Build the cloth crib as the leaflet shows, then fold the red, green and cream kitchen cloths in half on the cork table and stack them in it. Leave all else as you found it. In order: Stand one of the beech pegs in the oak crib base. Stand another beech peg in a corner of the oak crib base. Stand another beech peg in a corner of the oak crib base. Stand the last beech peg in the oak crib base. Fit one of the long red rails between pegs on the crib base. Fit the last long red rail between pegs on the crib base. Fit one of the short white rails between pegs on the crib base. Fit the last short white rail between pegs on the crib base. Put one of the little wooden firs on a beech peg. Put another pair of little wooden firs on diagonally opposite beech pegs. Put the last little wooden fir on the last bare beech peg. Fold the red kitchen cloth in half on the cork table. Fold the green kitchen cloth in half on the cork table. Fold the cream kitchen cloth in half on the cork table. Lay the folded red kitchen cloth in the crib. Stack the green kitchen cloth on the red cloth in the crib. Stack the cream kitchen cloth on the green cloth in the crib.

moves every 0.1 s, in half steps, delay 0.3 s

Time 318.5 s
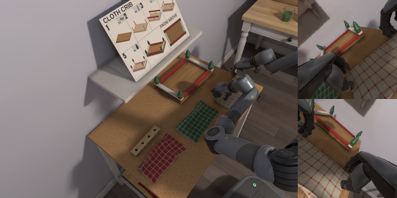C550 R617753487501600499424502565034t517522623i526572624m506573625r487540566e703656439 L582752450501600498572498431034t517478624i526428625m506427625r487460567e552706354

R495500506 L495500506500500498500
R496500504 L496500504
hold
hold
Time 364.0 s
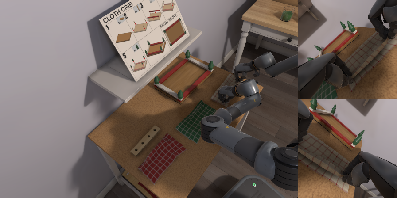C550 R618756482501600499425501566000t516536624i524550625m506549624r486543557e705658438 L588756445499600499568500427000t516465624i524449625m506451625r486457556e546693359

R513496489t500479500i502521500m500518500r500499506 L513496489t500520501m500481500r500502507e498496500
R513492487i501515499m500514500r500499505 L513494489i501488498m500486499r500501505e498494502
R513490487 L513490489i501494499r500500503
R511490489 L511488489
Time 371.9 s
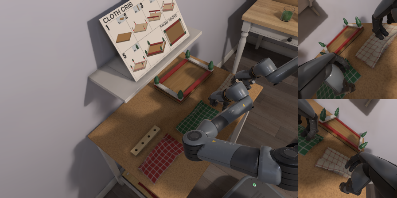C550 R606744452508599492441511580045t516516623i526577625m506577624r487540567e696653441 L569744424506599491556489418044t517484624i526423624m506423624r487460566e523685333

R429502440504518504500 L409502466504514502500
R429502440504518504500 L411502464504514504500
R431502442504516504500 L411502464504514504500e488462427
R431502444504516504500e403520490 L413502465504514502500
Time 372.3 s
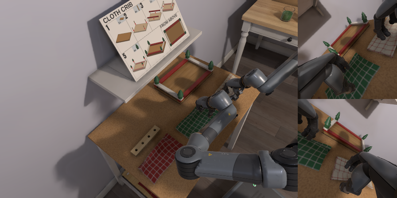C550 R590745439505600494451508587045t516516623i526577625m506577624r487540567e677658445 L549744416503600494547493412044t517484624i526423624m506423624r487460566e517679315

R442502451504514502500 L425500472504512502500
R452502460502510502500 L440500477502510502500
R467502471502508502500 L456500484502506502500
R478500480502506502500 L471500488502504502500
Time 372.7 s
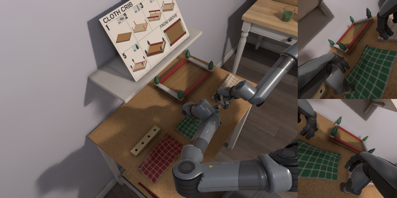C550 R577745429502600496461504592045t516516623i526577625m506577624r487540567e662662444 L533744410500600496539496408044t517484624i526423624m506423624r487460566e515674304

R487500487 L483502491
R491500493500502500500 L488500495500502500500
R494500497 L494500499
hold
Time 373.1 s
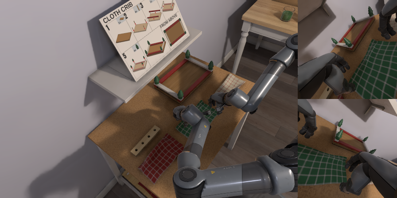C550 R569746422501600498467502594045t516516623i526577625m506577624r487540567e651665442 L522744406499600498533499406044t517484624i526423624m506423624r487460566e515670298

hold
hold
B502500503
B506500513
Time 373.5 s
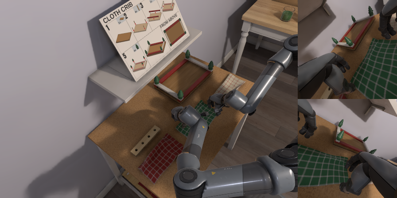C550 R567746421501600498468502595045t516516623i526577625m506577624r487540567e649666441 L520745405499600498533499405044t517484624i526423624m506423624r487460566e515670297

B512500529
R496502500 L496502498 B519501545
R494502499 B524501557
B528502565
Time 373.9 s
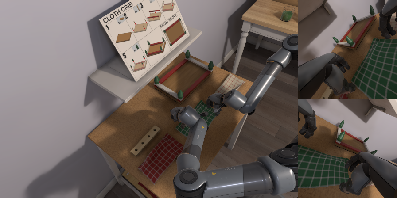C550 R563745420501600498464502593045t516516623i526577625m506577624r487540567e644666443 L517744403499600498536499407044t517484624i526423624m506423624r487460566e515670294

L498500498 B531502570
B533502573
B533502573
B531502571
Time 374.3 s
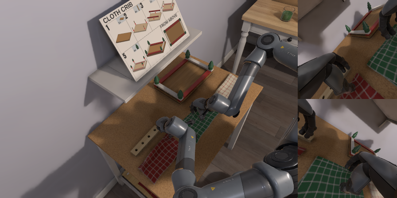C550 R541746413501600499450502587045t516516623i526577625m506577624r487540567e622666448 L498745388499600498550499414044t517484624i526423624m506423624r487460566e514670283

B528502564
R502498498 B524501554
B519501541
L502498502 B513501527
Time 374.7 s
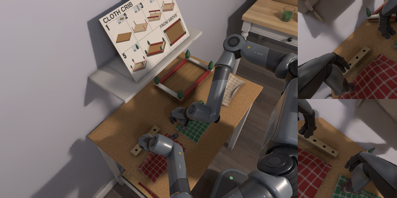C550 R514746399502600499433502574045t516516623i526577625m506577624r487540567e586666450 L478745366500600498568499426044t517484624i526423624m506423624r487460566e516670266

L502498504 B506500513
R504498504
hold
L504498502
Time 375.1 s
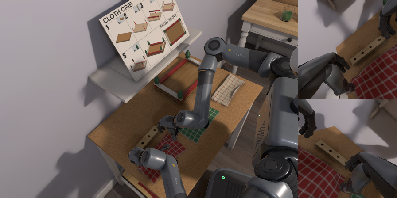C550 R501746389502600499425502566045t516516623i526577625m506577624r487540567e564666447 L469745352500600498575499434044t517484624i526423624m506423624r487460566e519670256

hold
L498502500
hold
hold
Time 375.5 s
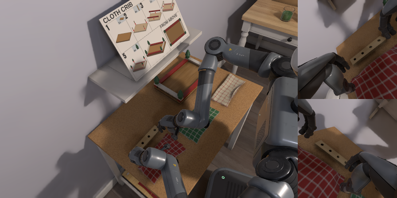C550 R502745390502600499425502566045t516516623i526577625m506577624r487540567e563666448 L470744353500600498575499434044t517484624i526423624m506423624r487460566e519670256

hold
R500504500 L500504500
R498510500 L500510500
R496516500 L500516502
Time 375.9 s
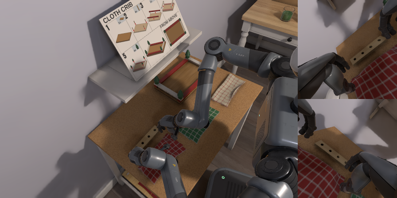C550 R502746390502600499425502566045t516516623i526577625m506577624r487540567e563666448 L469744353500600498575499434044t517484624i526423624m506423624r487460566e519670256

R496518500 L498518504
R494522501 L498522502
R494524501500498500500 L498526502498498500500
R494526501 L500526504
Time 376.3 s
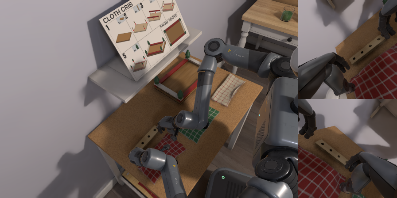C550 R501749390502600499425502566045t516516623i526577625m506577624r487540567e563668447 L469747353500600498575499434044t517484624i526423624m506423624r487460566e518672257

R494526501 L498526504
R496526500 L498524502
R498526500 L500524502
R500522500 L500522500
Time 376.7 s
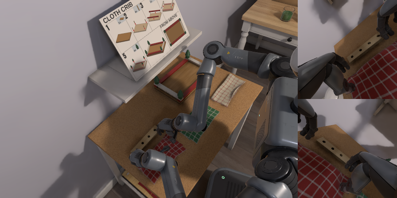C550 R500753390502600499424502565045t516516623i526577625m506577624r487540567e562670446 L469752354500600497576498435044t517484624i526423624m506423624r487460566e518674258

R500516500e498502496 L500516500
R500512500 L500512500
R500508500 L500508500
R502506500 L502506500
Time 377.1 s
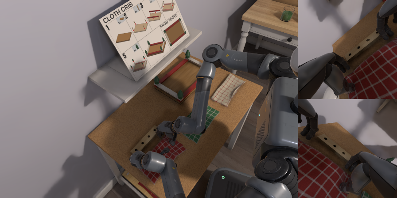C550 R500758390502600499424502565045t516516623i526577625m506577624r487540567e562674445 L469757354500600497576498435044t517484624i526423624m506423624r487460566e518678259

R500504500
R500504500 L500504500t500500499
hold
Li500500501
